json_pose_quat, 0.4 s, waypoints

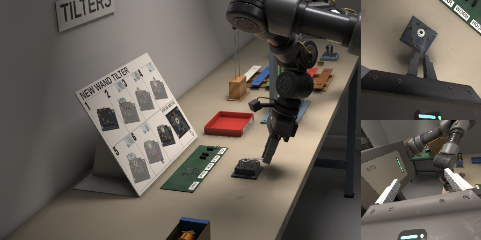R 377 -72 355, -50 86 -7, 87 50 0, 110. L 442 188 37, 31 14 -94, 41 -91 0, 13. Base. Camera -24 1592 672, 43 -84 -33, -90 -44 -6
{"right": {"position": [0.377, -0.072, 0.355], "rotation": [0.591, -0.365, -0.634, -0.341], "gripper": 0.110}, "left": {"position": [0.442, 0.188, 0.037], "rotation": [0.036, -0.963, -0.206, -0.170], "gripper": 0.013}, "base": [0.000, 0.000, 0.000]}

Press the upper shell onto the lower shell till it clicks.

{"left": {"position": [0.468, 0.201, 0.061], "rotation": [0.035, -0.964, -0.199, -0.171], "gripper": 0.052}}
